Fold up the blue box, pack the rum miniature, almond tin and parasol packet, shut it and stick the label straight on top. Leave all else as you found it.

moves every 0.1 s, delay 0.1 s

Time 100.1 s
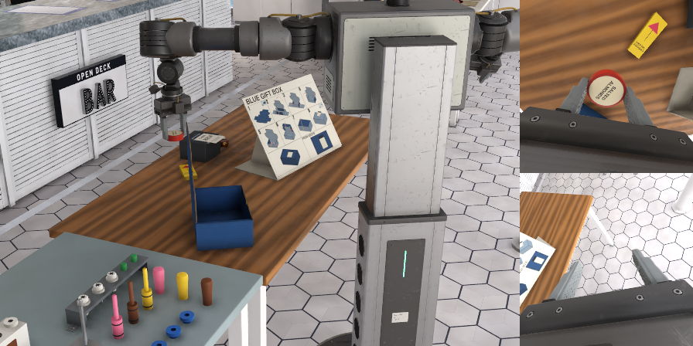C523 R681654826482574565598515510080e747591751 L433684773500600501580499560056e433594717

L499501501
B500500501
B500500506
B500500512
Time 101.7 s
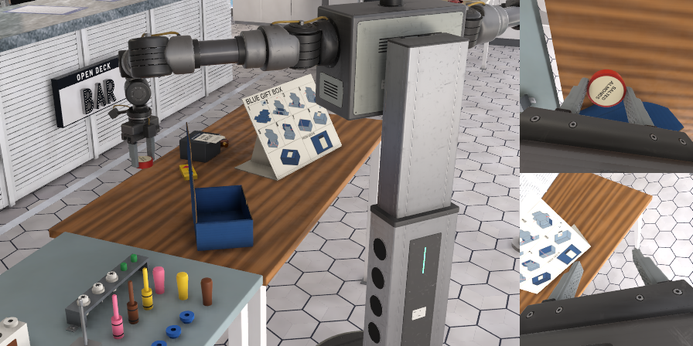C523 R625654851459574554587515547080e712591809 L415685707500600500551500586056e438594651

R500499500 B501500577
B501500581
R499500500 B501500583
B501500584
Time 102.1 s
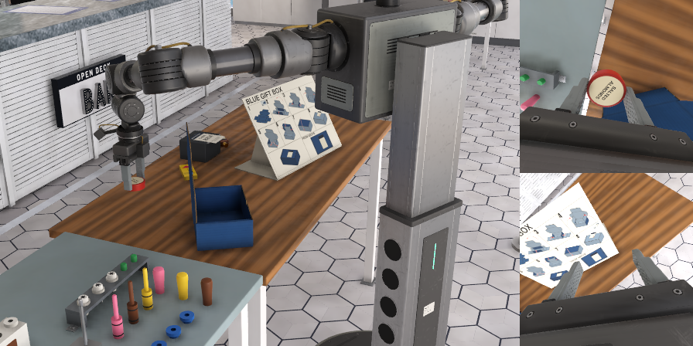C523 R588654854448574543574515566080e681591835 L418685666500600500530500595056e454594616

B501500585
B501500588
L501499499 B501500588
B501500587
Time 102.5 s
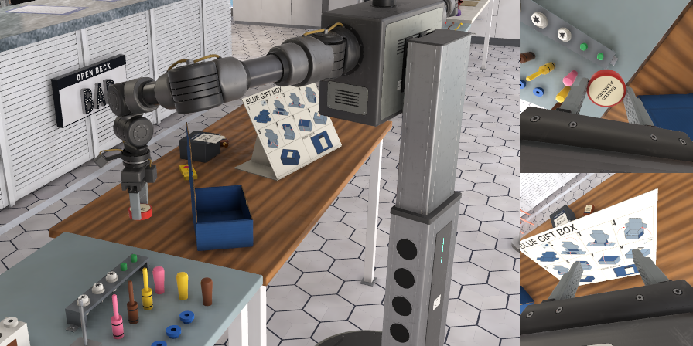C523 R548654848439574528555515582080e643591853 L432685623500600500505500600056e480594583

B501500585
B501500586
B501500584
B501500582
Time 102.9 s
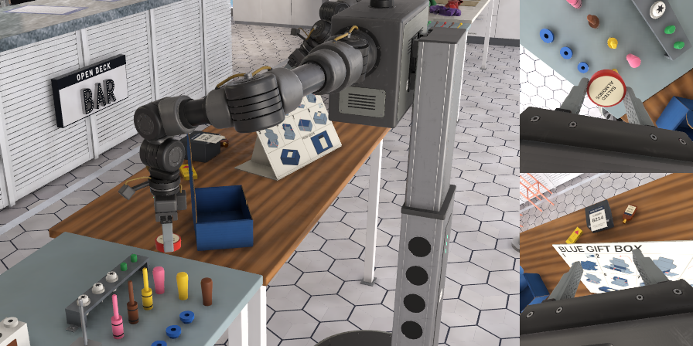C523 R512654832433574512533515593080e603591861 L456684584500600500479500598056e512594558

L500500500 B501500579
B501500576
B501500572
B501500570
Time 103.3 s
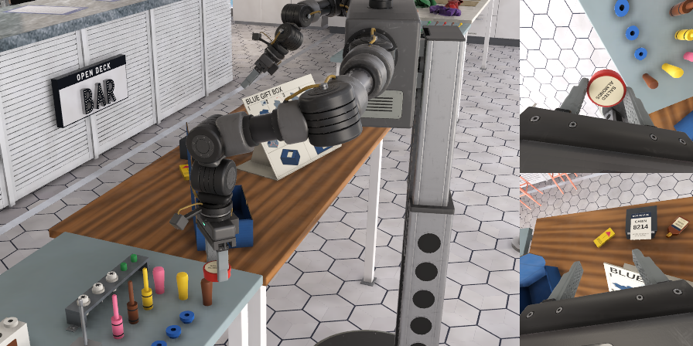C523 R483654810433574496510514598080e565591859 L486685556500600500457500590056e546594544

B501500564
R501500501 B501500560
L499499501 B501500556
B500500551
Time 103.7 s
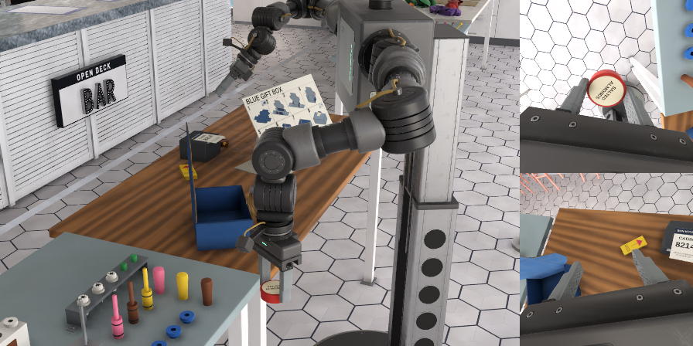C523 R463654787435574483491514599080e536591852 L515685538500600500441500581056e574594538

B500500544
B501500539
R501499501 B501500533
L499500500 B500500528
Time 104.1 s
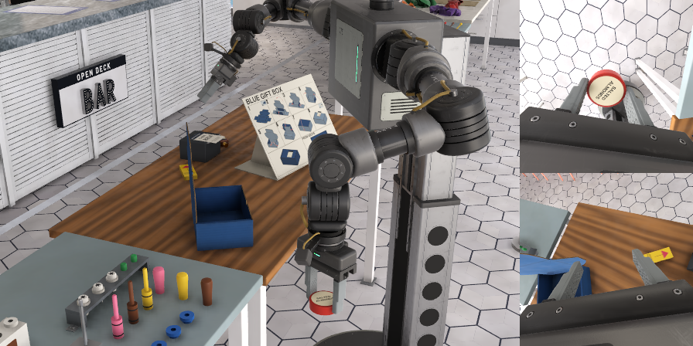C523 R453654770437574475479514597080e518591844 L536684530500600500431500572056e593594537

R500500501 B500500521
B500500515
R501500502 L499499501 B500500508
hold
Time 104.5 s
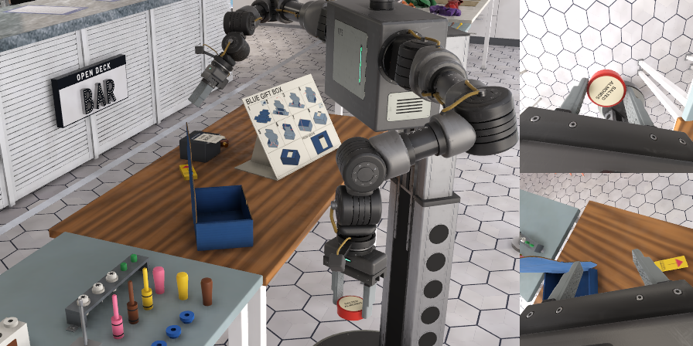C523 R449654762439574471473514595080e512591840 L545685527500600500427500568056e601594537

hold
hold
hold
hold
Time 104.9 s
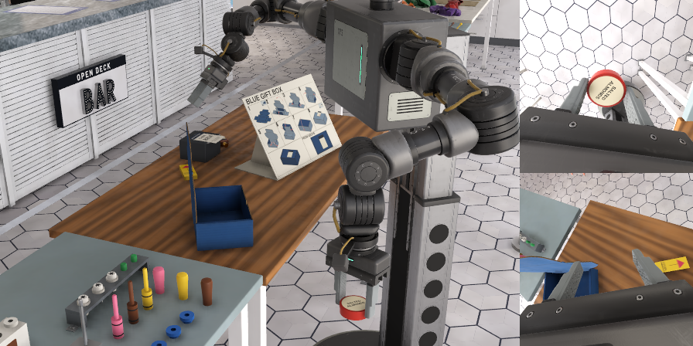C523 R449654762439574471473515595080e512591840 L545684527500600500427500568056e601594537

R503510525499508496500
R506521551499517493500
R508526564499521491500
R509525564498521491500
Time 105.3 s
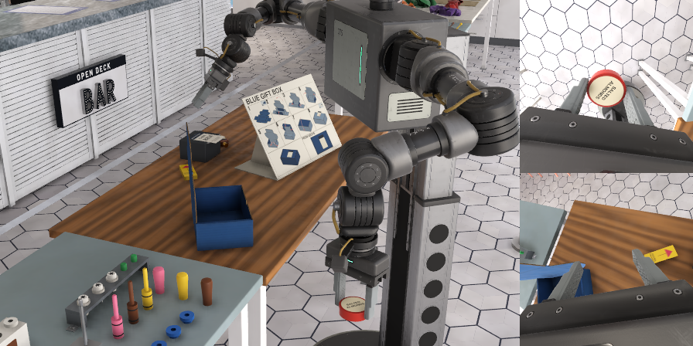C523 R451661779441578482493517598080e522594845 L545684527500600500427500568056e601594537

R508525563498521492500
R508525562499521492500
R508525560499521491500
R509525561499521491500e517504504
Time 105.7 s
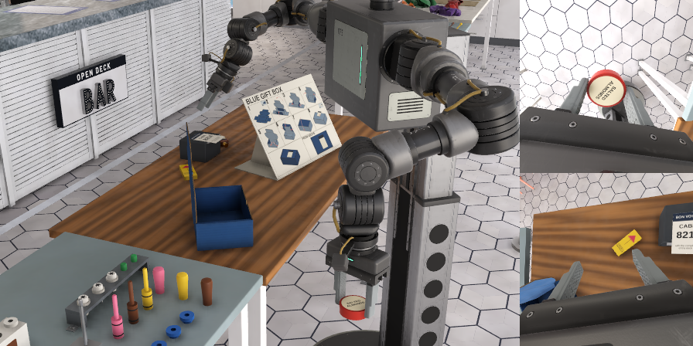C523 R455671805448585497525519595080e534595849 L545684527500600500427500568056e601594537

R509525562499521491500e514504503
R509525563499521491500e509503502
R509524560499521491500e502501500
R510526561499521491500
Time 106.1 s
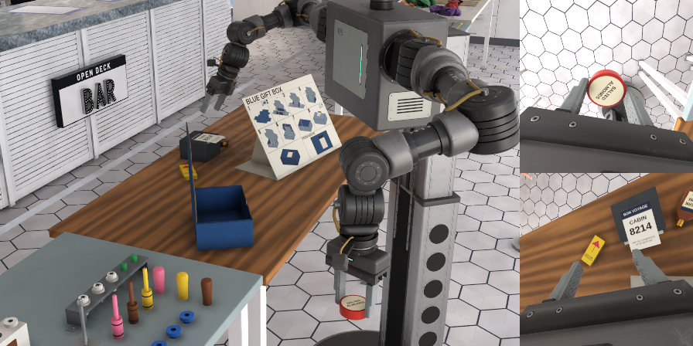C523 R459682831460591509555516582080e538597850 L545684527500600500427500568056e601594537

R509524560499521491500
R509524560499521491500
R510524560499521491500
R510525560499521491500
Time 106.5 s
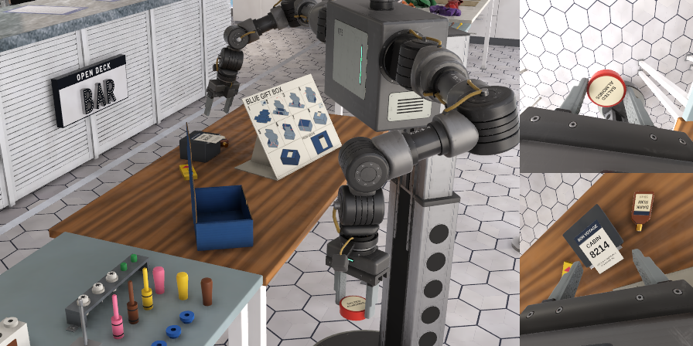C523 R463692856477596516578509562080e533596849 L545684527500600500427500568056e601594537

R510524560499521491500
R509522555500520492500
R505514534500512495500
hold
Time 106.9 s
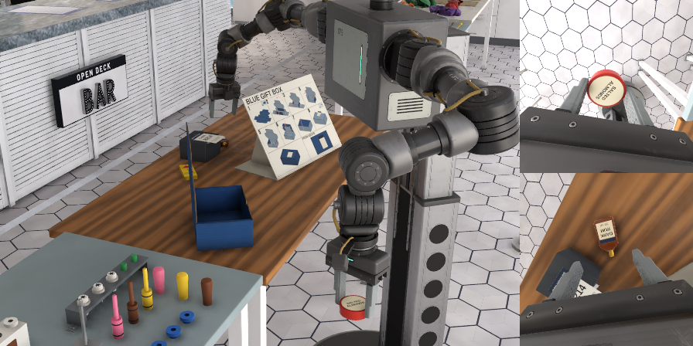C523 R466701878492598519592500539080e520598844 L545684527500600500427500568056e601594537

hold
hold
hold
hold
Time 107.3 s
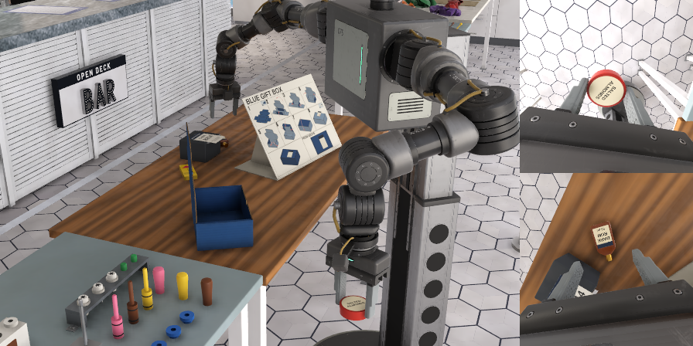C523 R467701878492598519592500539080e519598844 L545684527500600500427500568056e601594537

R498501500
R498501499
hold
hold
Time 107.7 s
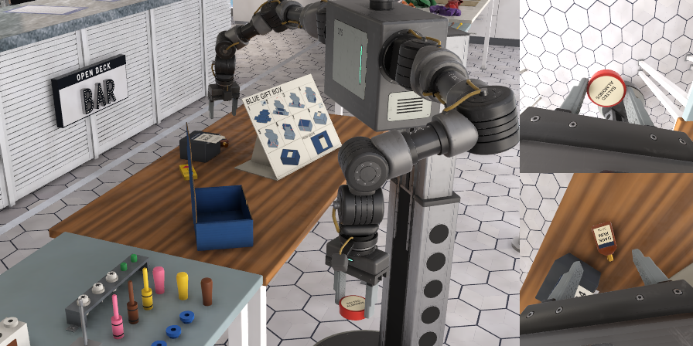C523 R466701877492598519592500539080e519599843 L545684527500600500427500568056e601594537

hold
hold
R499524502500498500500
R497547503500496500500
R495558506500496500500
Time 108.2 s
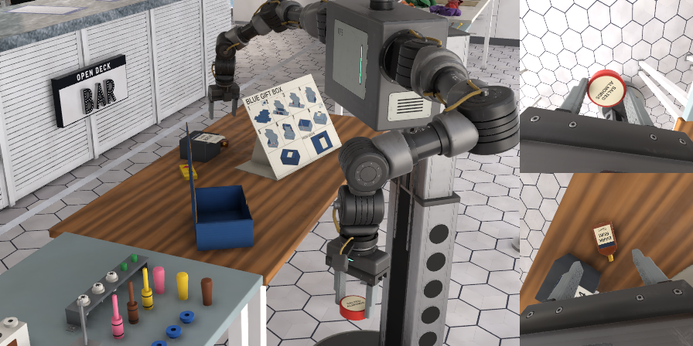C523 R466707878492598519591500541080e513603840 L545684527500600500427500568056e601594537

R494556508500498500492
R497543506
R499526503
R500511502501499501500
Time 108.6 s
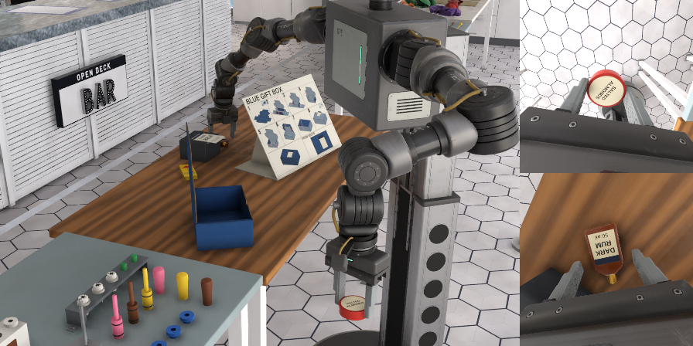C523 R464728880492598518590500543072e505619832 L545684527500600500427500568056e601594537

hold
hold
R500500500500500500474
hold
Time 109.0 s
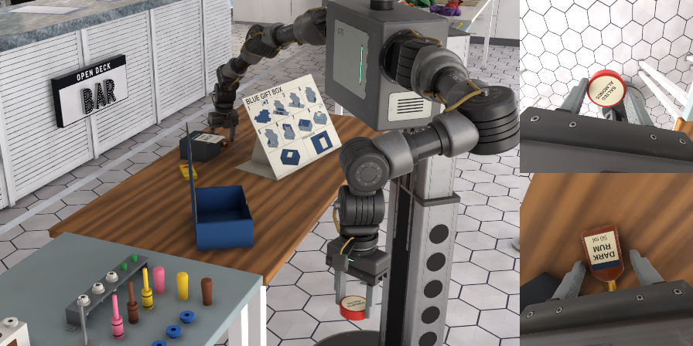C523 R464729881491598519590500544066e505620831 L545684527500600500427500568056e601594537

hold
R500500500
R500497500
R499483501500500500496
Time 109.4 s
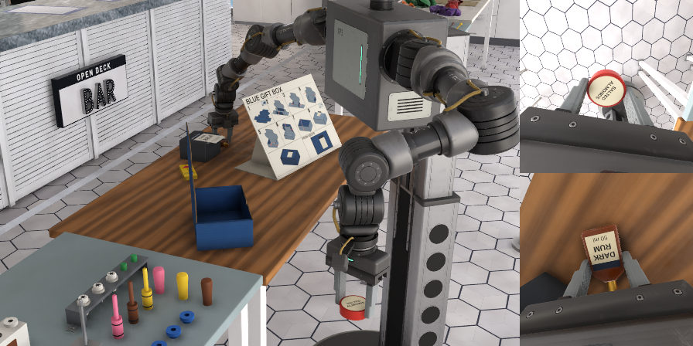C523 R464729881491598519590500544050e505620832 L545684527500600500427500568056e601594537

R500467501
R501458500
R501460499
R500474500
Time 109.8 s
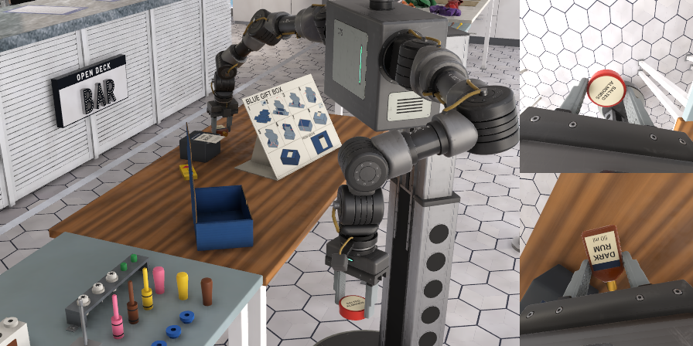C523 R464714881491598519590500544049e510606838 L545684527500600500427500568056e601594537

hold
hold
hold
hold
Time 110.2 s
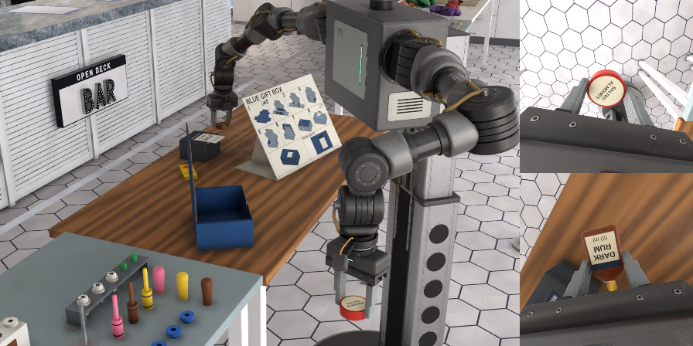C523 R464712881491598519590500544049e511605839 L545684527500600500427500568056e601594537

hold
R502498500
hold
R501499500
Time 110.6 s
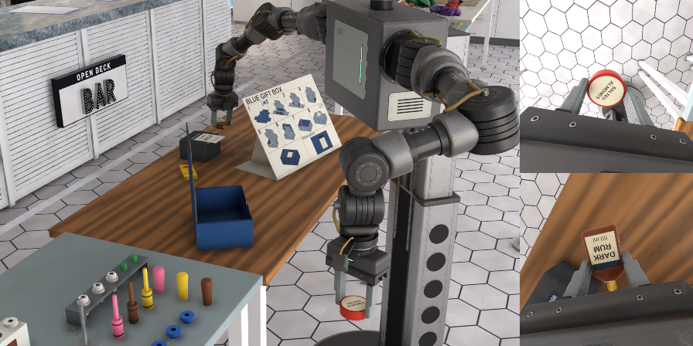C523 R464712881491598519590500544049e512605839 L545684527500600500427500568056e601594537

hold
hold
hold
R485481488500493500500
R470462476500486500500
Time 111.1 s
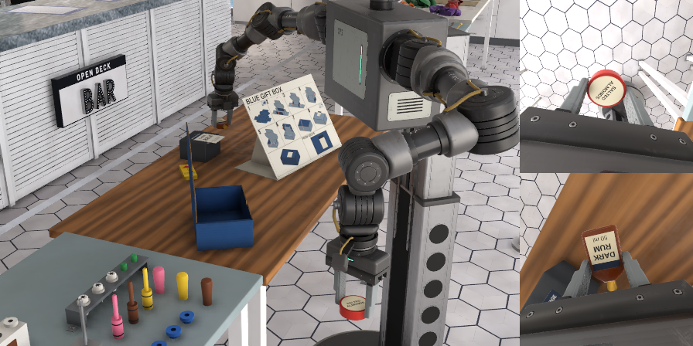C523 R464711881491598519590500544049e512603840 L545684527500600500427500568056e601594537

R464453468500483500500
R471457465500483500500
R484464458500483500500
R500471453500484500500
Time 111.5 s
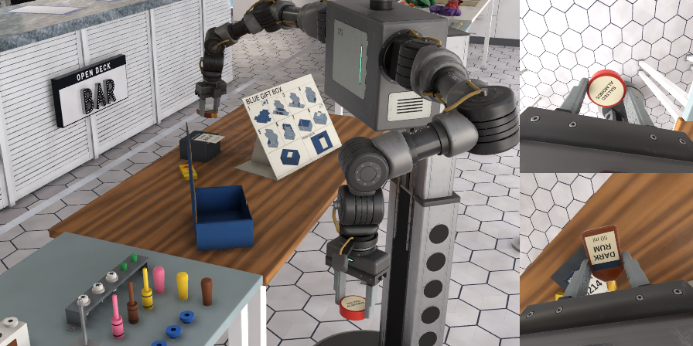C523 R451693867486598516576500565049e514596841 L545685527500600500427500568056e601594537

R512477447500485500500
R519480442499486500500
R522481439499486499500
R522481438499486499500
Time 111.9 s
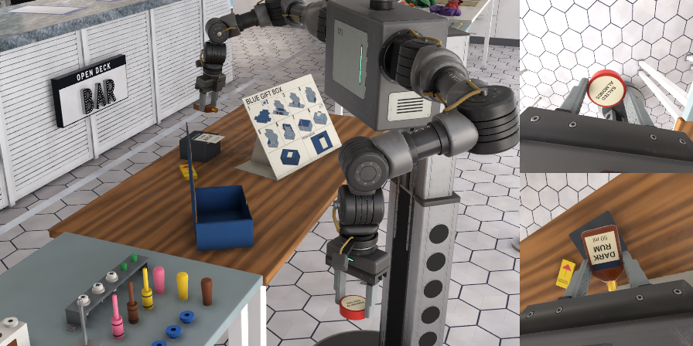C523 R456683844483598513560500580049e525595846 L545684527500600500427500568056e601594537

R522483438499486499500
R522487439499486500500
R520494438499487500500
R517501437499489499500
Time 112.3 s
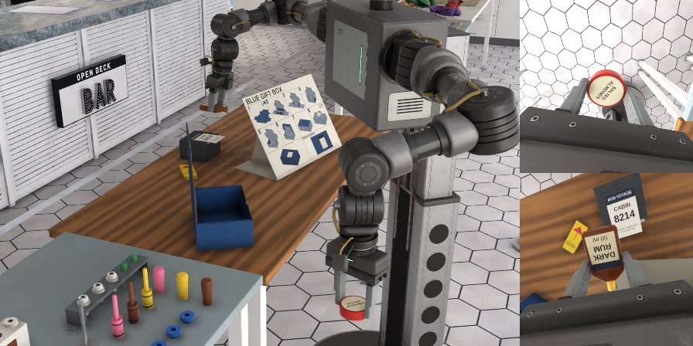C523 R465677819480598510543500590049e524594846 L545684527500600500427500568056e601594537

R514508435499490499500
R512512434500490499500e453495477 Le501500500
R512514434500490499500e445494468
R511513435499490499500
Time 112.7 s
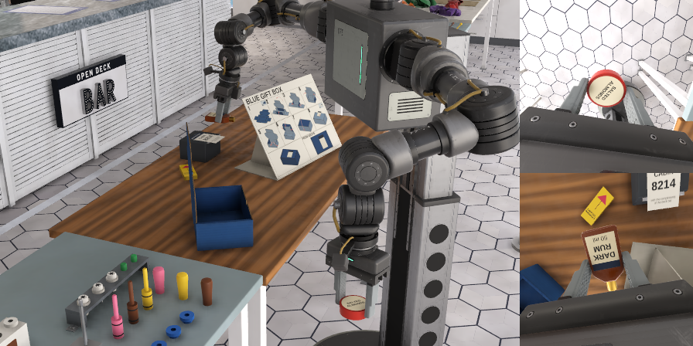C523 R470680792479598507528499596049e506592837 L545684527500600500427500568056e601594537

R513513435499490499500
R513513435499491499500e441502444
R512513435499491500500e442499433
R512513436500490500500e446501425
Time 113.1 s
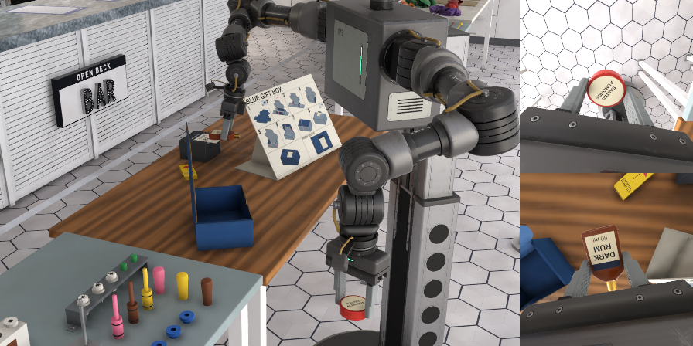C523 R475685765479598503515500599049e481593813 L545684527500600500427500568056e601595537

R512512436500490500500e455506421
R512512436500490500500e464509419
R512512436500490500500e472503415
R512513435500490500500e481503415
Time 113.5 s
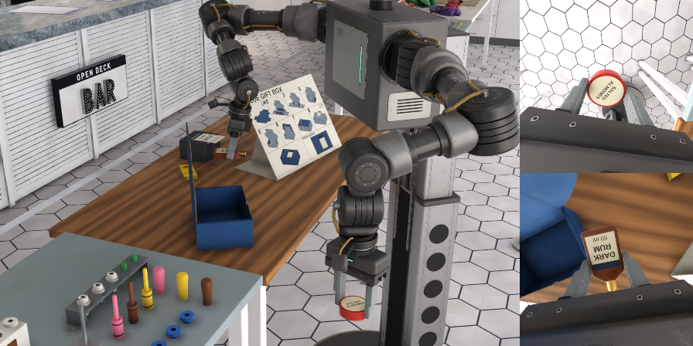C523 R480691738479598501500499600049e465595778 L545685527500600500427500568056e601594537

R511512436499490500500e491508425 Le500500500
R511512441499491500500e497511436
R508507463500494500500e500508459
R503500486
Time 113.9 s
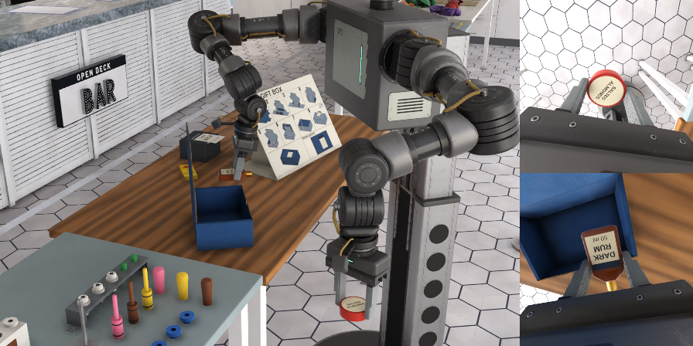C523 R484696712479598498487500599049e463598751 L545685527500600500427500568056e601594537

hold
hold
hold
hold
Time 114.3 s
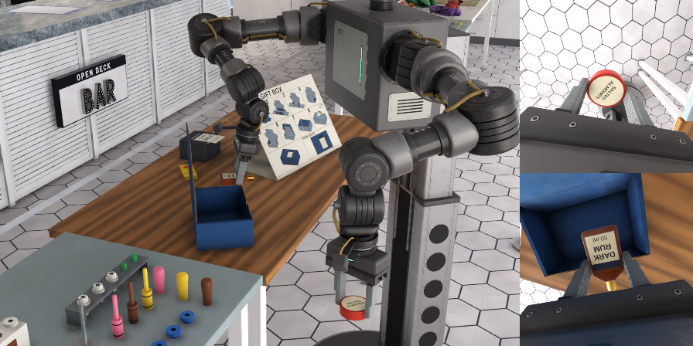C523 R485696711479598498486499599049e463599751 L545684527500600500427500568056e601594537

R500500499
R499501500
hold
hold
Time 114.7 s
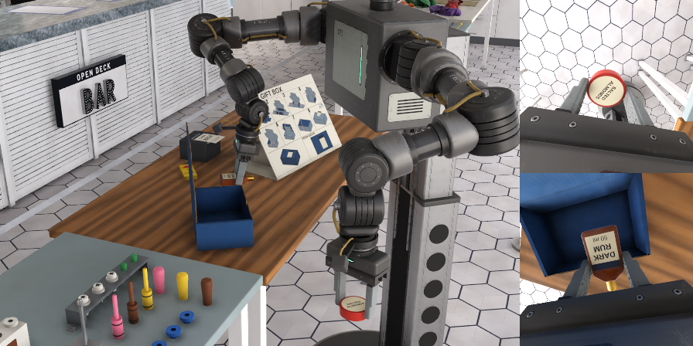C523 R484697711479598498486499599049e463599751 L545685527500600500427500568056e601594537

hold
hold
R486507484
R472517470499500500500
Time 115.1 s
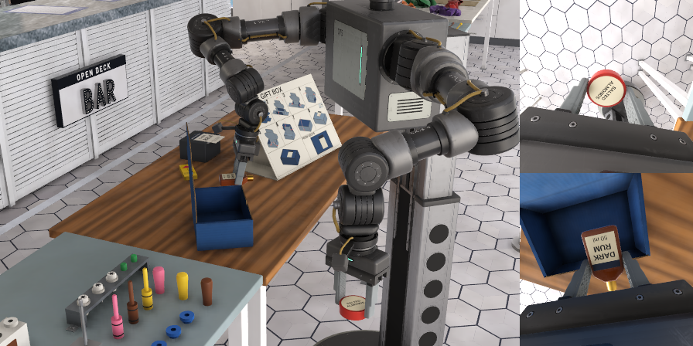C523 R484697711479598498486499599049e463600751 L545684527500600500427500568056e601594537

R474531472
R484542483499499500500
R493553493e507538496
R498555498
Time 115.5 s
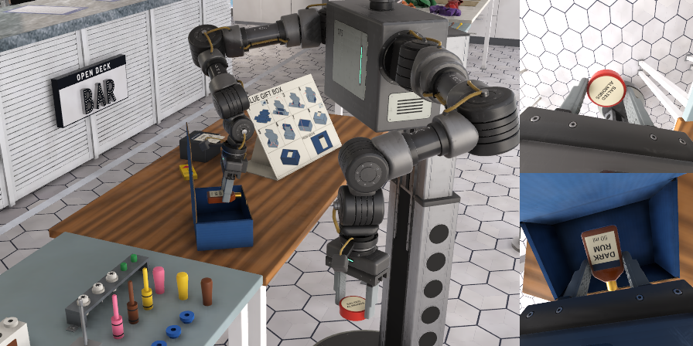C523 R474711701480598497485500599049e465612748 L545685527500600500427500568056e601594537

R501543500
R501528501
R500514500
R500507501500500500510
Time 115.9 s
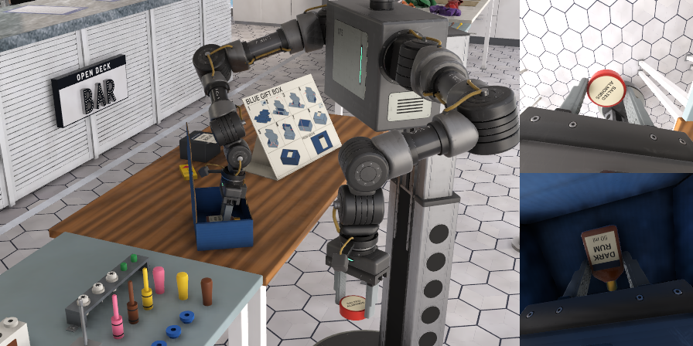C523 R474727701480598497485500599049e467622748 L545684527500600500427500568056e601594537

hold
hold
R501500500
hold
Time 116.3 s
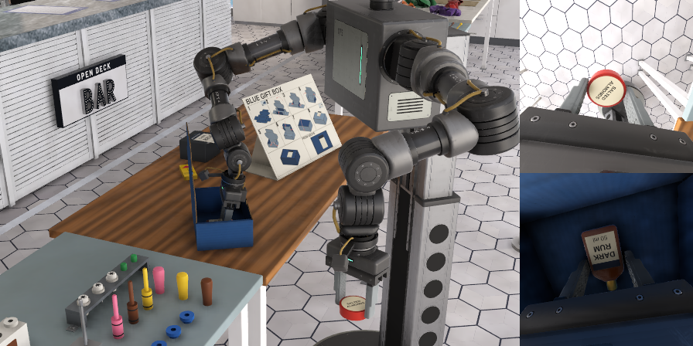C523 R474728701480598497485500599059e467623748 L545684527500600500427500568056e601594537

hold
R500495500
R500473500
R500450501
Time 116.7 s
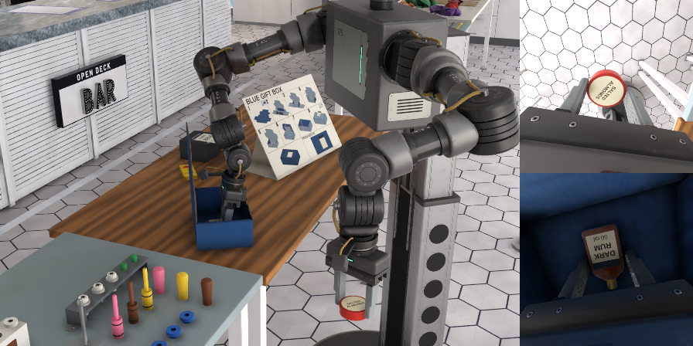C523 R475724701480598497485500599059e467620748 L545684527500600500427500568056e601594537

R499439504500501500500e489453503
R499441509500503500500e491452506
R496454524500508500500
R494468542500513500503
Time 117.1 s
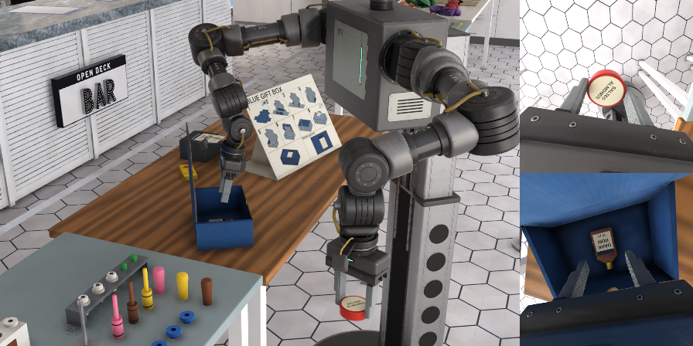C523 R474701705479598497491501600059e463602753 L545685527500600500427500568056e601594537

R492481556501517499500
R491486563501519499504
R491488565500519500500e508485561
R490489564500520500500
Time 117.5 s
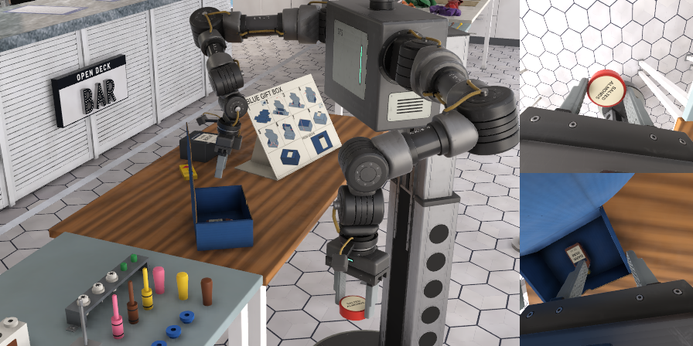C523 R470694730480598503517501599063e464595776 L545684527500600500427500568056e601594537

R487493562500522500500
R482498561501524500504
R475504559501526500500
R471508557500528500503e520500542
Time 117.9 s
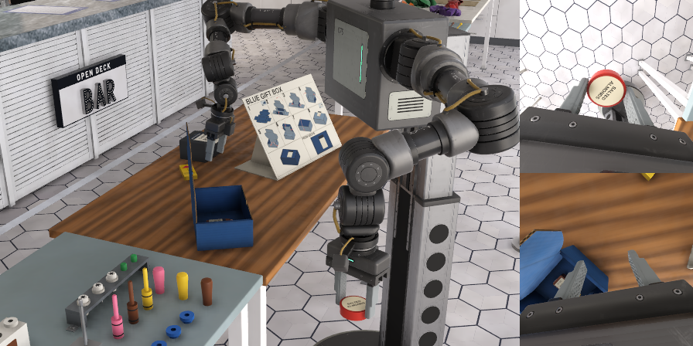C523 R463693756482598510549500587067e473593800 L545684527500600500427500568056e601594537

R469510557500529500500e520500534
R469510556500529500500
R469510557501530500500
R469511557501530500504
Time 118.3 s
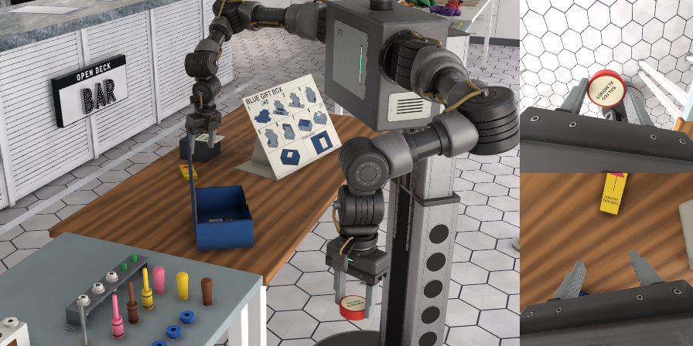C523 R450697780488598516581500559070e480595813 L545684527500600500427500568056e601594537

R469510556500529500500
R472510552500527501500
R482506532500517501500e499502499
R493502511e497500497
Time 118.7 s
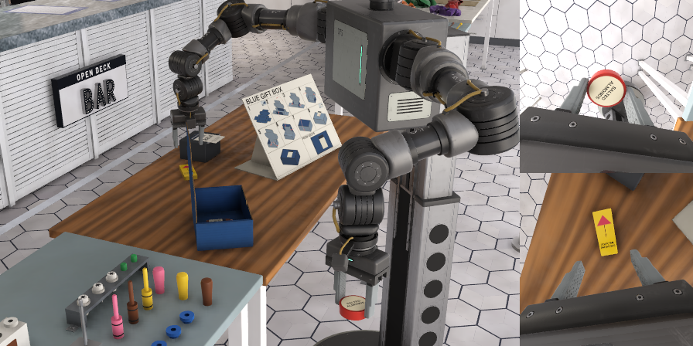C523 R439702800495598519597500526074e482597815 L545684527500600500427500568056e601594537

hold
R501499498
R500503500
R500523505
